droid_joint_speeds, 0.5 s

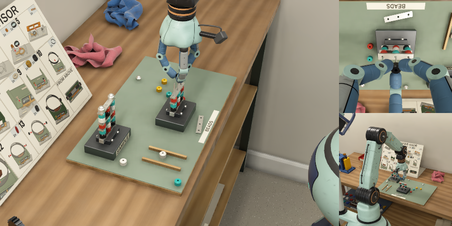R joints 0 14 115 0 45 -60, 415 3 140, -1 0 -100, 50 87 0, 9, tips 0 -12 146, 12 7 146, -11 6 146. Torso joints 288. Base. Camera 112 955 815, 25 -74 -62, -94 -35 4

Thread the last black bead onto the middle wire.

[0.00, 0.04, 0.01, 0.00, -0.05, 0.00, 1.00, 0.000, 0.000, 0.000, 0.000, 0.000, 0.000, 0.000, 0.000, 0.000, 0.000, 0.000, 0.000, 0.000]
